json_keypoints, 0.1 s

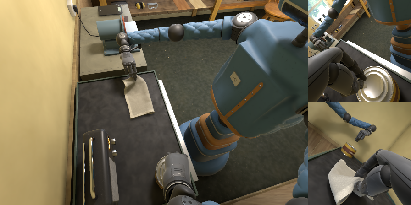R 594 -246 66, 0 57 -82, 0 82 57, 0, tips 14 40 123, 24 56 126, 6 45 64, -14 43 57. L 538 261 157, 0 1 -100, 34 94 1, 0, tips 13 -42 121, 24 -50 124, 6 -44 69, -13 -41 61. Camera 644 303 670, -17 -51 -84, -97 25 4
{"right": {"points": [594.1, -314.8, 164.7, 593.8, -254.5, 60.4, 593.8, -238.1, 71.8], "thumb": [14.3, 40.1, 123.4], "index": [24.3, 56.1, 125.6], "middle": [5.6, 44.7, 63.6], "ring": [-13.5, 42.6, 56.6]}, "left": {"points": [538.6, 260.4, 277.5, 541.8, 270.5, 157.5, 535.0, 251.7, 157.4], "thumb": [13.2, -41.5, 121.4], "index": [23.7, -49.6, 124.2], "middle": [5.6, -43.8, 68.9], "ring": [-13.3, -41.1, 61.4]}}

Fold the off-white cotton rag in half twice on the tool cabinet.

{"right": {"points": [594.6, -298.2, 177.0, 593.9, -245.4, 68.8, 593.9, -228.1, 79.1], "thumb": [18.5, 54.0, 118.9], "index": [23.4, 40.7, 119.5], "ring": [-13.4, 42.6, 56.5]}, "left": {"thumb": [14.3, -42.6, 120.8], "index": [23.6, -49.6, 124.3], "middle": [5.6, -44.0, 69.6], "ring": [-13.3, -41.4, 61.8]}}
